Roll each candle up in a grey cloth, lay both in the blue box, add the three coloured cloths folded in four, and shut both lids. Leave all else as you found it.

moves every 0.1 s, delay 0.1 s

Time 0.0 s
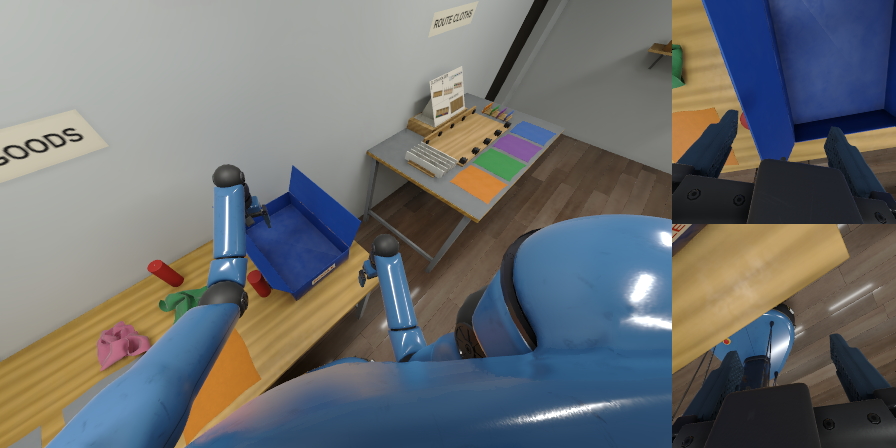C553 R535699333500600500594500533094e547655255 L427661363500600500594500533094e437628288 E481553

hold
E509499
E533498
E566497
E598495
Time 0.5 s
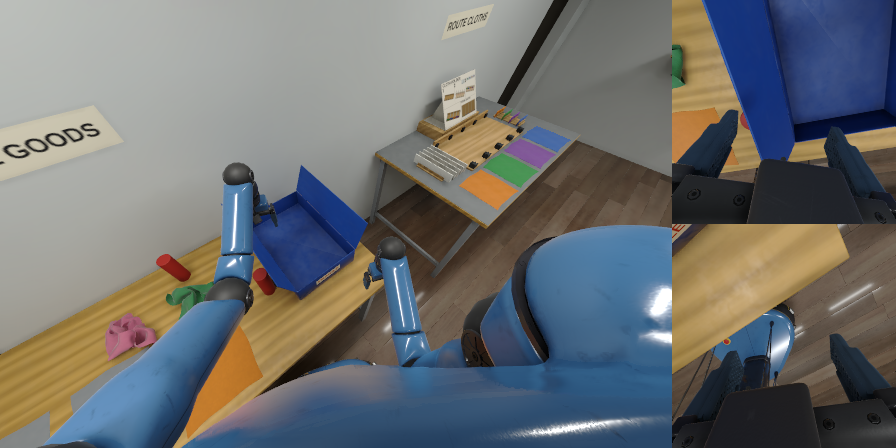C553 R543699330500600500597500526094e549655251 L437662368500600500597500526094e441628292 E485553

E622493
E633493
E630493
E611494
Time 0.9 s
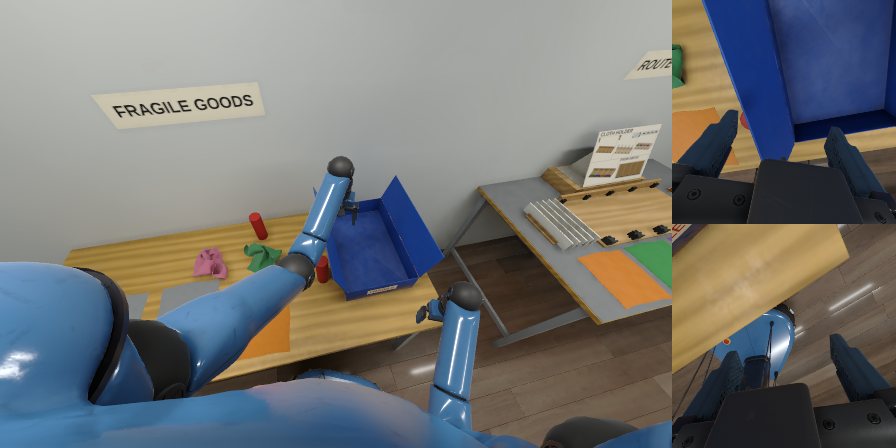C551 R587699295500600500597500475094e554656224 L514662380500600500597500475094e480629312 E515551

E581495
hold
hold
hold
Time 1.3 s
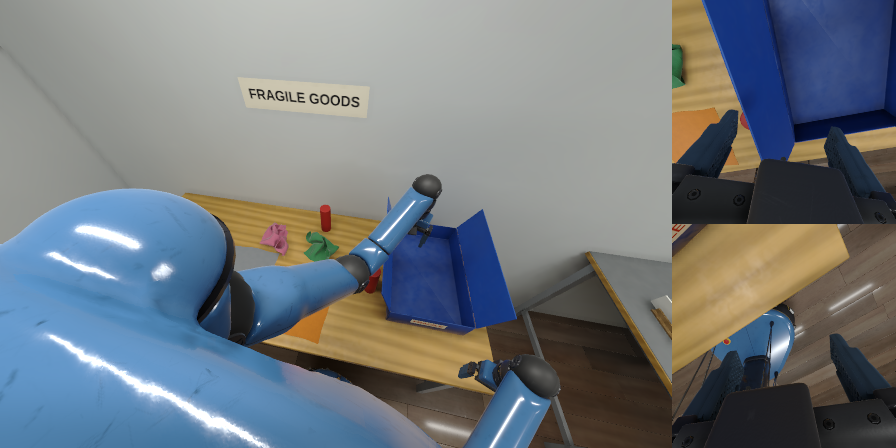C550 R604700262500600500583500444094e549656206 L564663367500600500583500444094e509629314 E534550

hold
hold
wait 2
R502496501502500499500 L492500500503500498500
R505491502504500497500 L483499500507500495500
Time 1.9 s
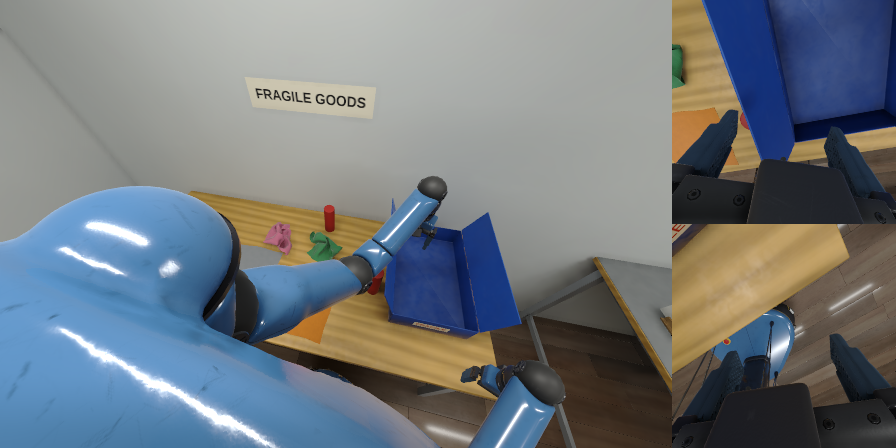C550 R604700261500600500582500443094e548656205 L565663366500600501582500443094e510629314 E535550

R507487502505500496500 L475499500510500493500
R509484503506500495500 L469499501512500491500
R510483504507500495500 L466499500513500491500
R510483504508500495500 L466499500513500491500
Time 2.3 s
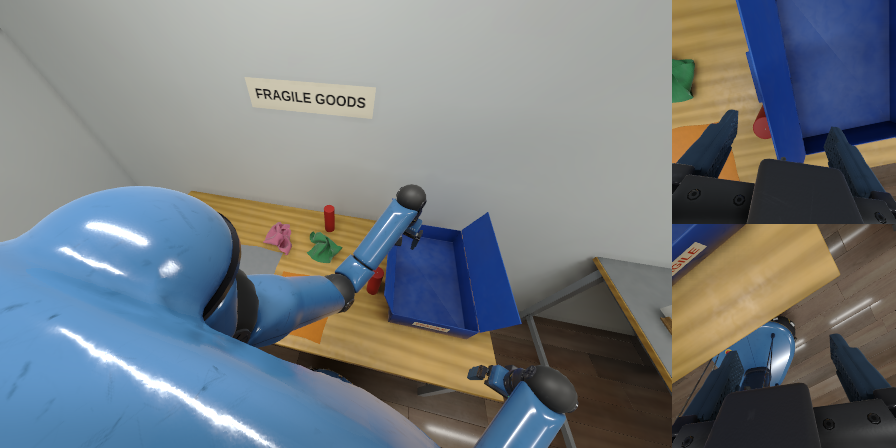C550 R608694262506599509582500443094e548656205 L554662366512598516582499443094e499640307 E535550

R511483504508500495500 L464499500511500493500
R511484504507500495500 L463500500509500494500
R511484504507500495500 L461502500507500495500
R511483504507500494500 L459503499506500497500
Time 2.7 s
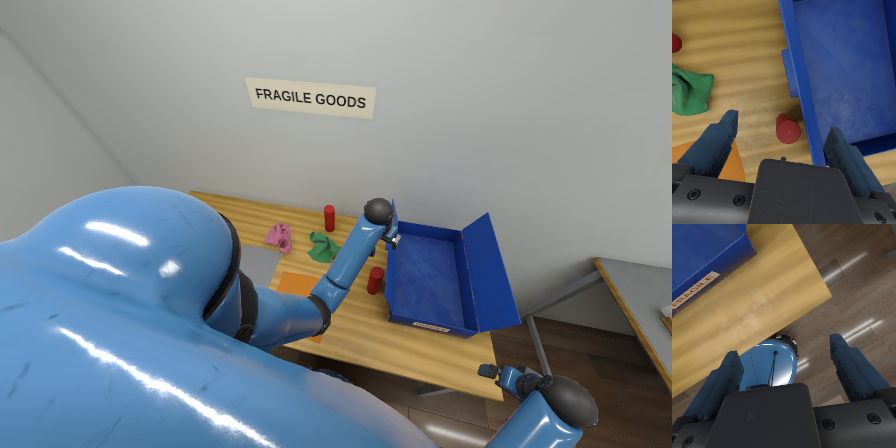C550 R613687264513597520582501443094e547656204 L538662366523592532582500443094e484650296 E535550

R510482504507500494500 L457503499505500497500
R510482504507500495500 L457504499504500497500
R510483504507500495500 L457504498504500498500
R511483504508500495500 L458503498504500498500
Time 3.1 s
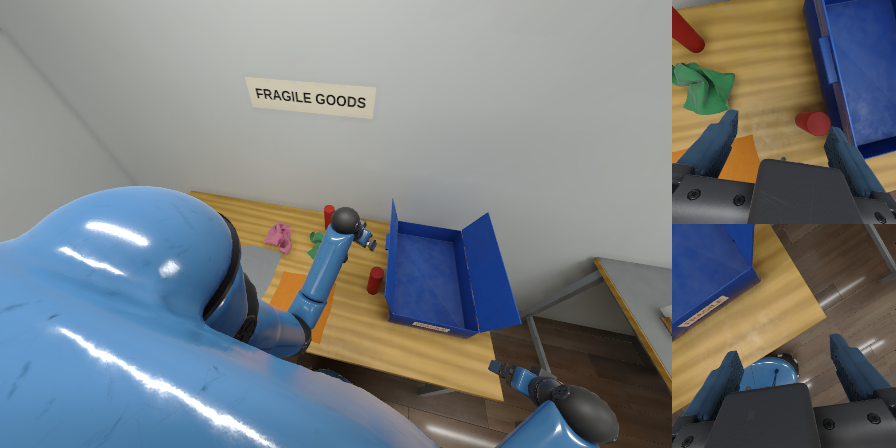C550 R617679266521593530582500443094e546656204 L519664365527588538582500443094e472654285 E535550

R511483504508500495500 L458503499504499497500
R511482504507500495500 L457504499504499497500
R510482504507500494500 L457503499504500498500
R510483503507501495500 L459503499504500498500
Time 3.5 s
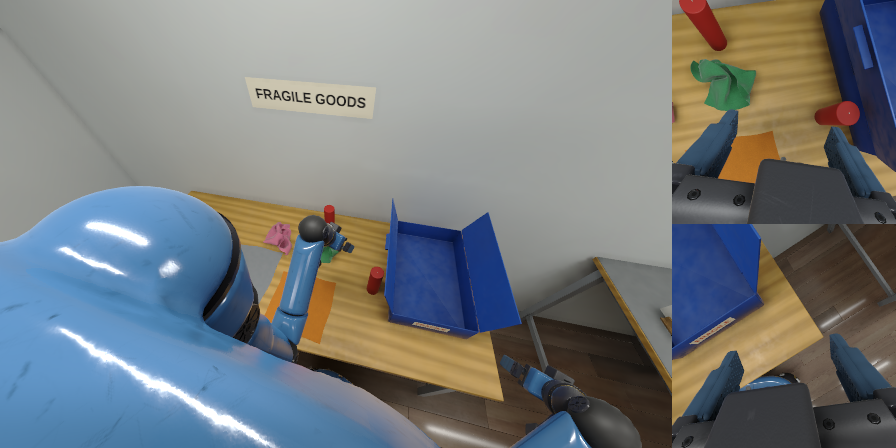C550 R622671268528587541582500443094e546656205 L500665365531585544582500443094e464656274 E535550

R508487502506501496500 L468503499503500498500
R506491502504500497500 L478502499502500499500
L489501500
R501498501
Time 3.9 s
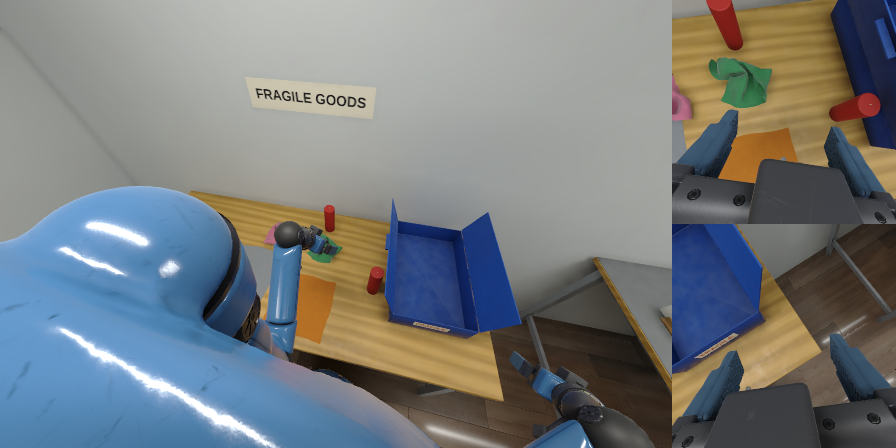C550 R625666269532582547582500443094e546656205 L488666364533582547582500443094e463656267 E535550

hold
hold
hold
R500500499 B499504503
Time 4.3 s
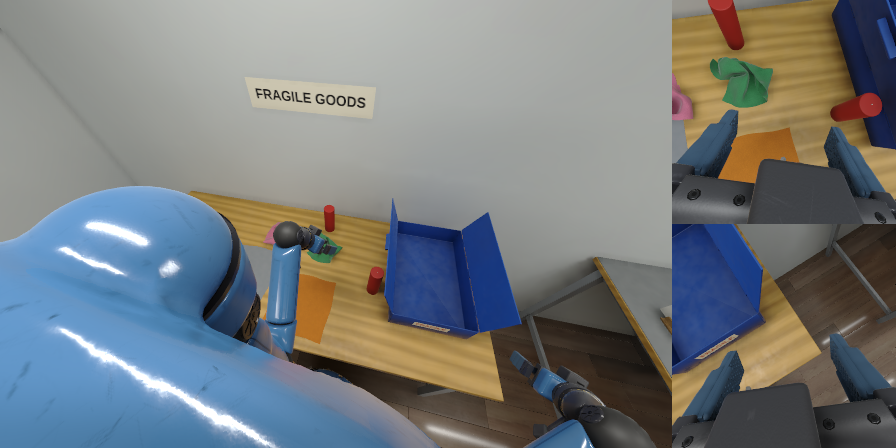C550 R625666269532582547582500443094e546656205 L487666364533582547582500443094e462656267 E535550

B498510508
B496518513
B495525518
B494531524
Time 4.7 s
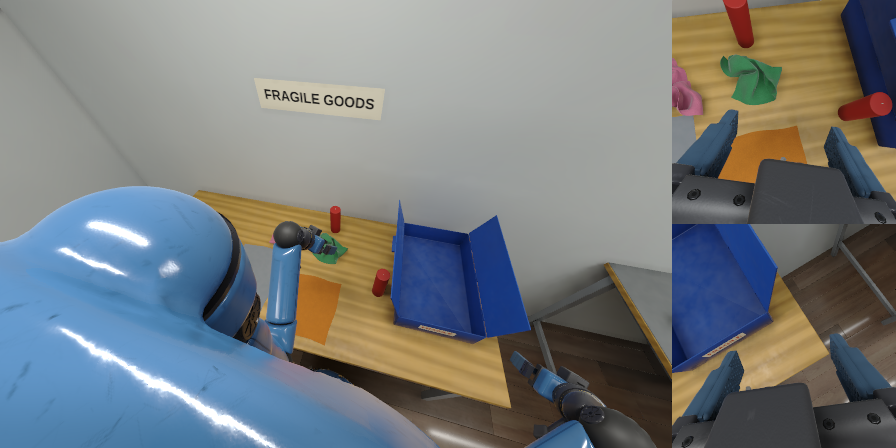C550 R624667269532582547582501443094e545656205 L487666365532582547582501443094e462656267 E535550

B492537528
B491541531
B490545534
L499499499 B489547536
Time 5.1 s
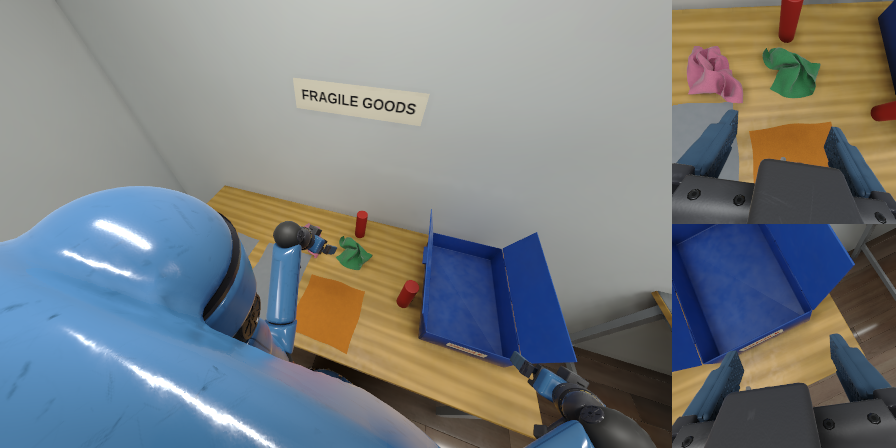C550 R625666269532582547582500443094e548656203 L487666364533582547582500443094e465656266 E535550

B488549538
B488549538
B489549538
B490548537
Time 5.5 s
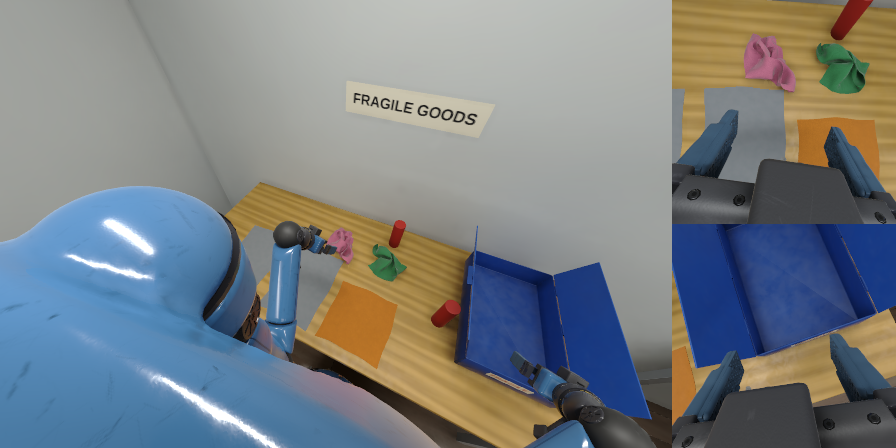C550 R625666269533582547582500443094e548656203 L487666364533582547582500443094e466656266 E535550

B490545535
B490542532
B492537528
B493532525
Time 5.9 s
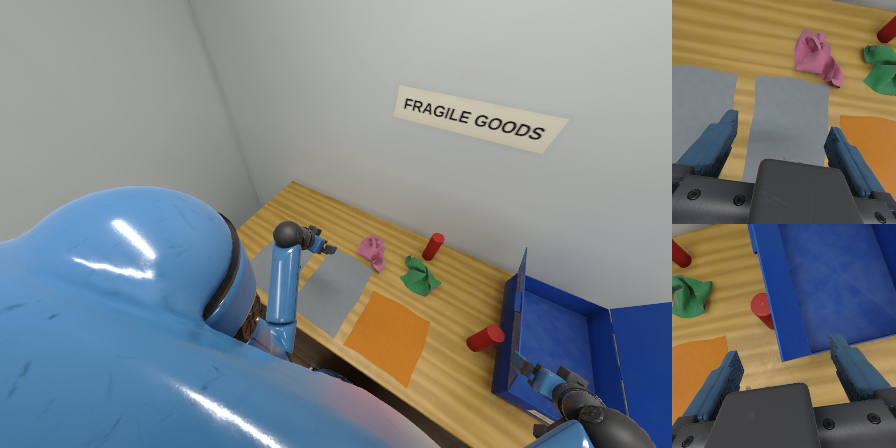C550 R625666268533582547582500443094e548656203 L488666364533582547582500443094e465656266 E535550

B495526520
B496519515
B498512509
hold
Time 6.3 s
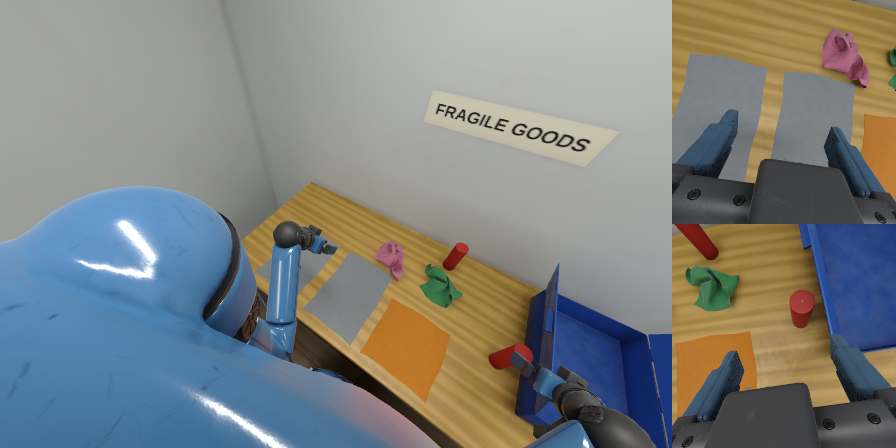C550 R626666268533582547582500443094e547656204 L488666364533582547582500443094e465656266 E535550

hold
hold
hold
hold
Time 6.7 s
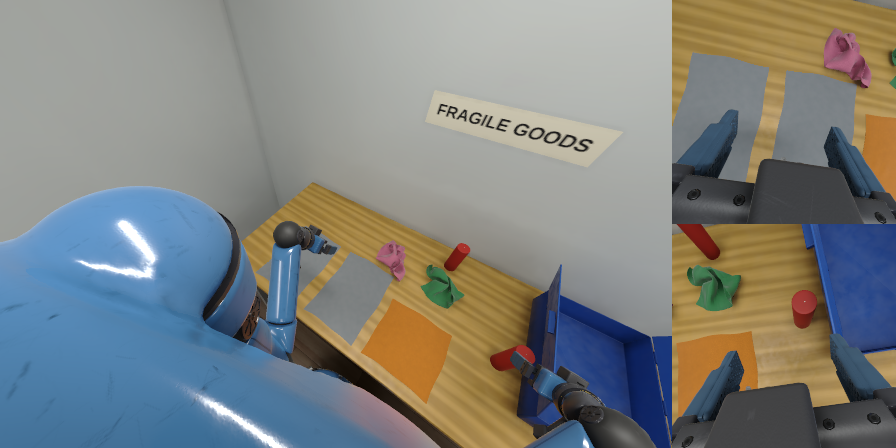C550 R625666269532582547582500443094e545656205 L487666364533582547582500443094e462656267 E535550

hold
E499501
E484504
E455510
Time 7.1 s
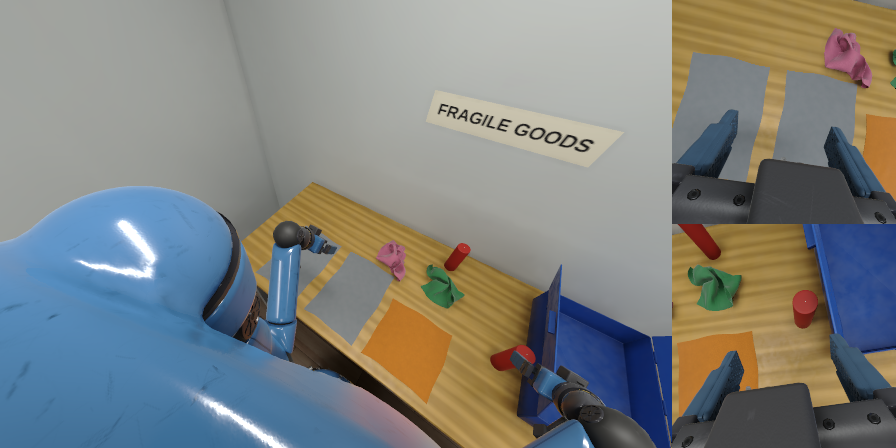C550 R625666269532582547582500443094e546656205 L487666364533582547582500443094e463656266 E535550

E422518
E399523
E393525
E407521
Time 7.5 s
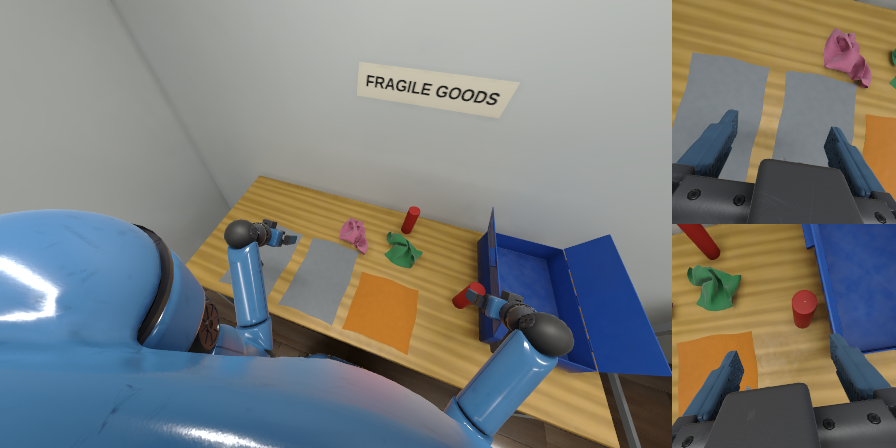C554 R605665308515582555596500473094e551654222 L444664354516582555596500473094e452655254 E516554

E437514
hold
hold
hold
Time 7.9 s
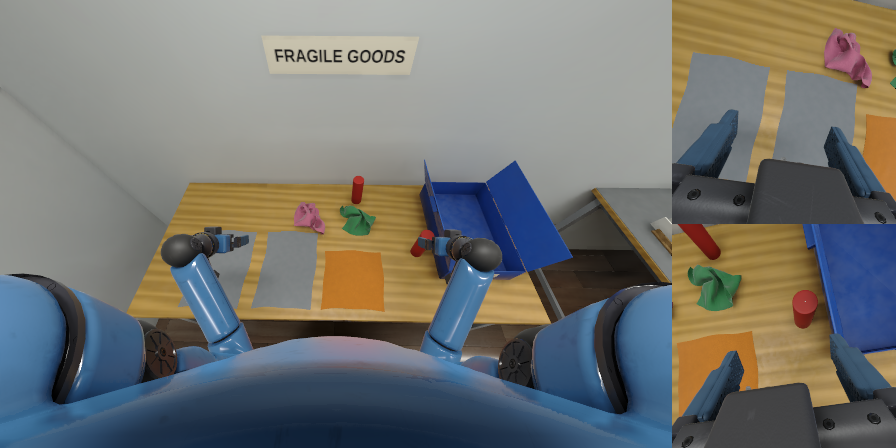C558 R580663335500582557600500500094e551653237 L413663335500582557600500499094e448653241 E500558

hold
hold
hold
R498498501500497497500 L506498505
R496496503500494493500 L513496510501501500500
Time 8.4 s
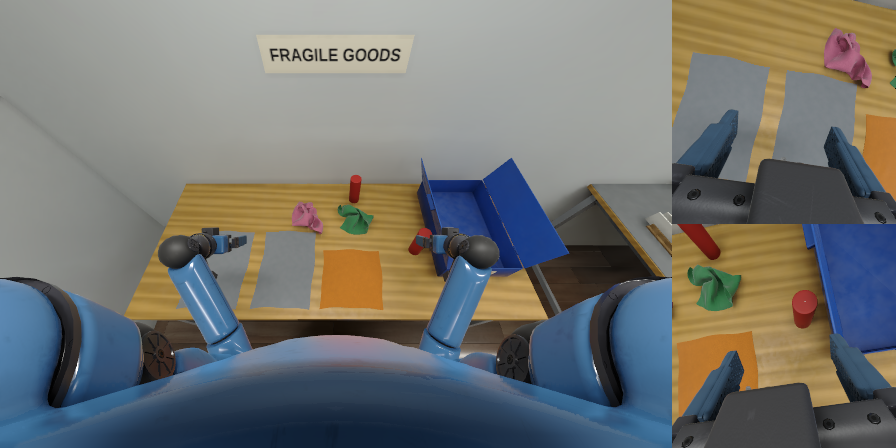C558 R579663335500582557600500501094e551653237 L412663334500582557600500500094e447653240 E500558

R493494506501492490500 L519495516502502500500
R492493507501490488500 L523494519503503499500
R491493507500488487500 L525493521503503499500
R491492507500488486500 L525492521502503499500
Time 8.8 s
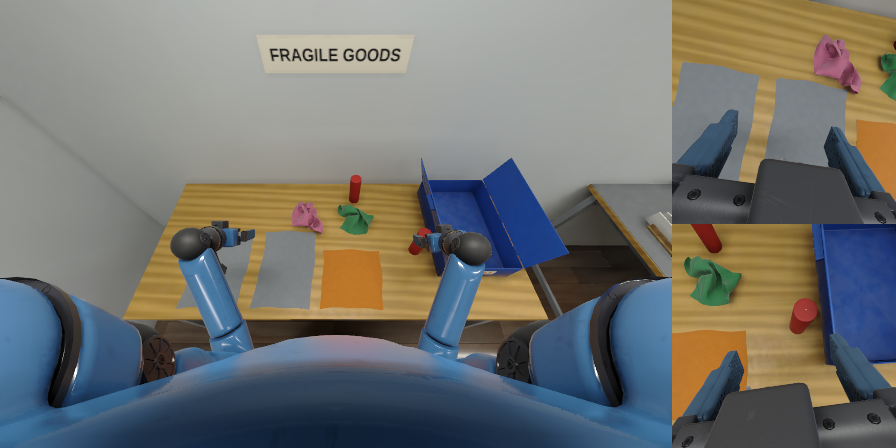C558 R577661337504581558598486512094e552653238 L419661341502581559600500498094e446653242 E500558

R490492507501488486500 L525492521502503499500
R490492507501488487500 L525492520503503500500
R491492506500489487500 L526493520503503500500
R491492506500489487500 L526493520503503499500
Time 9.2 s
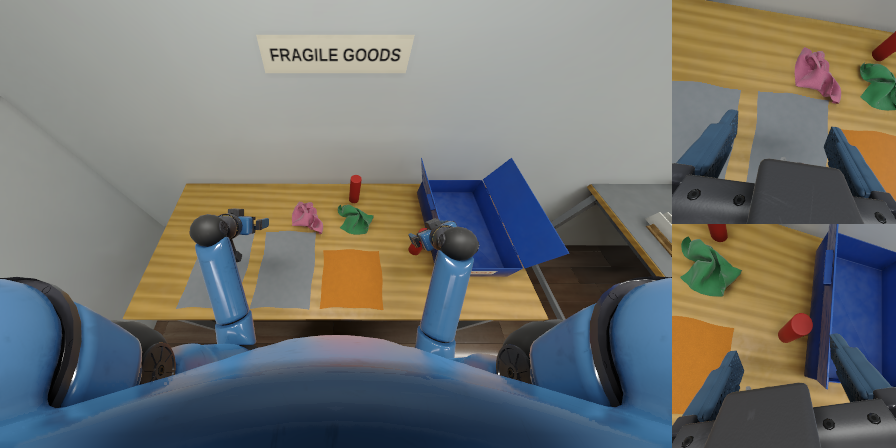C558 R573658340510579560589466530094e553653238 L430658350505578562600499493094e445653247 E500558

R491492507501488487500 L525492521503502499500
R491492508501488487500 L525492521502502499500
R493492507500489486500 L525492520502503499500
R495492506499490486500 L525493520503503499500
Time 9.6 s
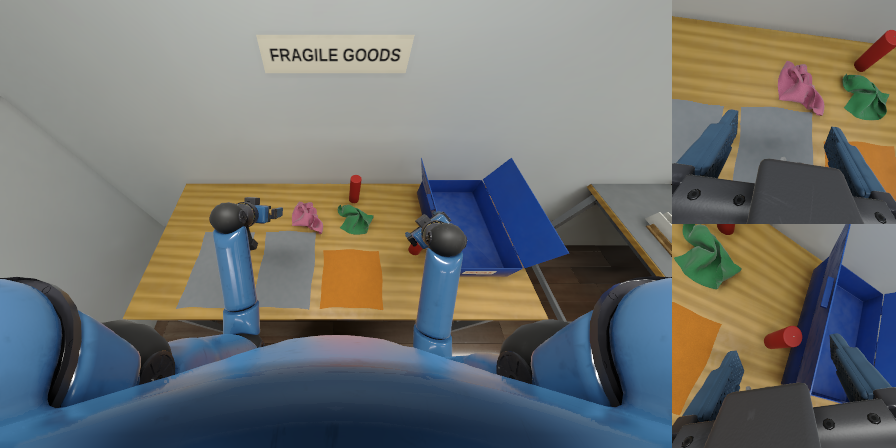C558 R569654344515576563574449544094e553653240 L442655359508576564599499490094e445653254 E500558

R498492504497491486500 L525493520503503500500
R500493503496491485500 L525492521502503500500
R502493503495492485500 L525492521502503499500
R503493503495493485500 L525493520503503499500
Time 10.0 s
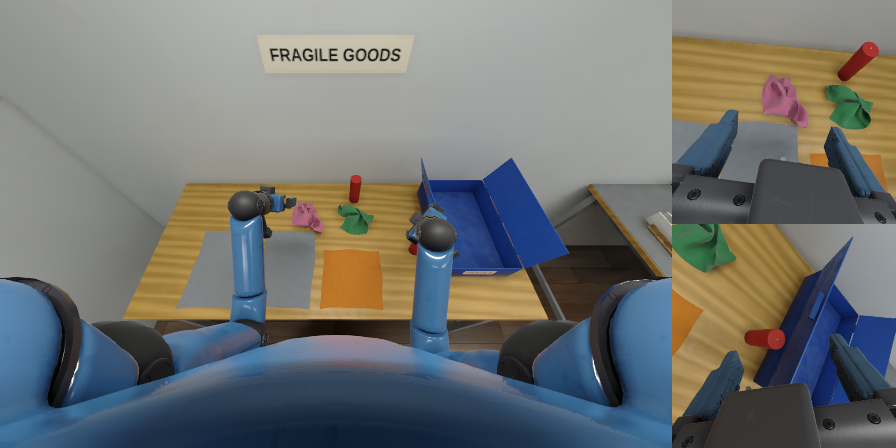C558 R567651346523574563554436555094e554653243 L453652369511574567599499485094e446651262 E500558

R503492503495492485500 L525493520503503499500
R503492502495492485500 L525492520503503499500
R504492502495493485500 L525492520
R503492503495493485500 L525492520502502500500
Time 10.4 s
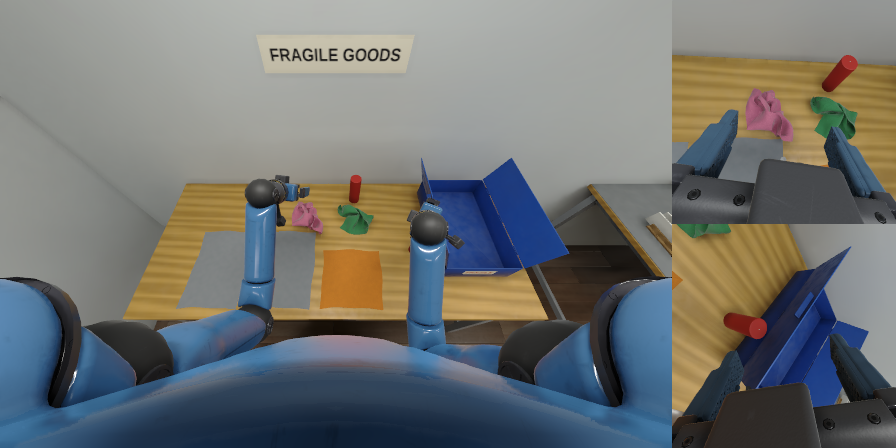C558 R569648347533573561531431566094e553653247 L464649378515571569598498481094e449649270 E500558

R503492503495492485500 L525492520503503500500
R503492503495492485500 L525493520503503499500
R503492503496492485500 L525493520503503499500
R503492503496492485494 L525492520503503499500
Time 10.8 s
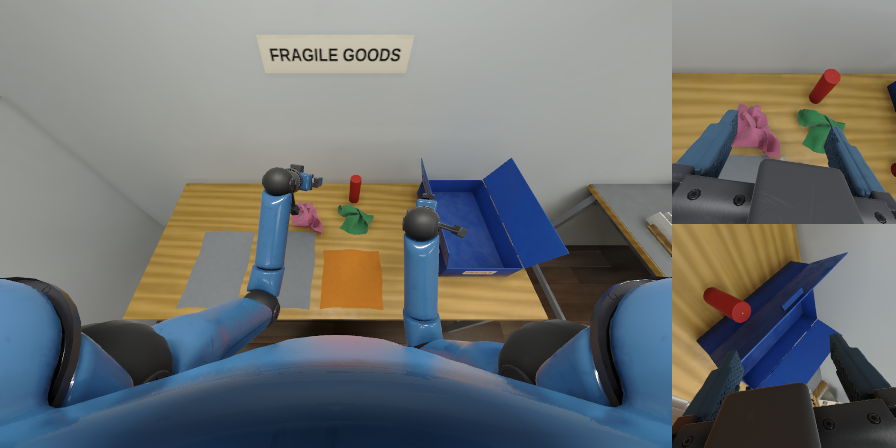C558 R570644348542569560507432573094e553653250 L475645387517568571597498478094e452646277 E500558

R503492503494493485500 L525492520502503499500
R503492503493493485500 L525492520502503500500
R504493503492493486500 L525492520503503500500
R505495502491493487500 L525492520503503499500
